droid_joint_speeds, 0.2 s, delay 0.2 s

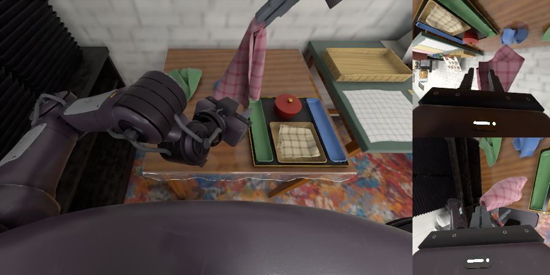R joints 151 52 -115 107 -55 55 -9, 442 -102 1109, 9 62 -78, 2 -78 -62, 2. L joints 68 20 -65 139 -84 -62 143, 388 -88 931, 69 -58 -42, 65 76 1, 34. Torso joints 555. Base. Head 0 60. Camera 121 -1 1249, 50 0 -87, 0 -100 0

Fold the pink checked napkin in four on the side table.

[0.00, -0.01, 0.00, -0.01, 0.00, 0.01, 0.00, 0.97, 0.04, 0.06, -0.09, -0.06, 0.27, 0.00, -0.20, 0.69, -0.004, 0.000, 0.000, 0.00, 0.00, 0.00]
